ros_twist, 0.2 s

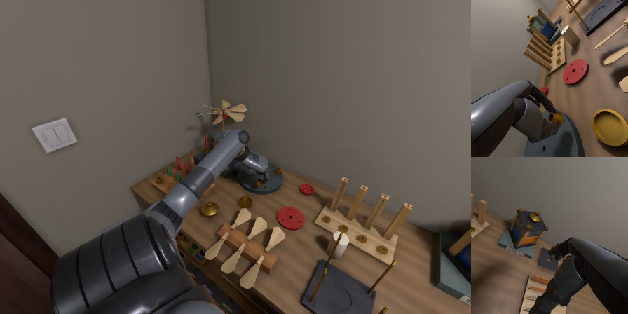R 550 -256 1149, 0 0 -100, 100 0 0, 96, tips 17 -13 122, 29 106 123, 6 107 125, -18 107 121. L 550 524 903, 24 10 -97, -66 75 -9, 5, tips 16 -31 123, 25 -61 125, 6 -44 65, -13 -41 58. Base. Head 54 36. Camera 102 71 1471, 48 65 -59, 81 -59 0

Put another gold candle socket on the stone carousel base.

right_twist: {linear: {x: 0.000, y: 0.000, z: 0.000}, angular: {x: 0.00, y: 0.00, z: 0.00}}
right_gripper: {position: 0.096}
right_thumb: {thumb_x: 0.000, thumb_y: 0.000, thumb_z: 0.000}
right_index: {index_x: 0.000, index_y: 0.000, index_z: 0.000}
right_middle: {middle_x: 0.000, middle_y: 0.000, middle_z: 0.000}
right_ring: {ring_x: 0.000, ring_y: 0.000, ring_z: 0.000}
left_twist: {linear: {x: 0.119, y: -0.006, z: -0.056}, angular: {x: 0.02, y: 0.01, z: -0.12}}
left_gripper: {position: 0.000}
left_thumb: {thumb_x: 0.000, thumb_y: 0.000, thumb_z: 0.000}
left_index: {index_x: 0.000, index_y: 0.000, index_z: 0.000}
left_middle: {middle_x: 0.000, middle_y: 0.000, middle_z: 0.000}
left_ring: {ring_x: 0.000, ring_y: 0.000, ring_z: 0.000}
cmd_vel: {linear: {x: 0.000, y: 0.000}, angular: {z: 0.00}}
head: {pan: 0.00, tilt: 0.00}
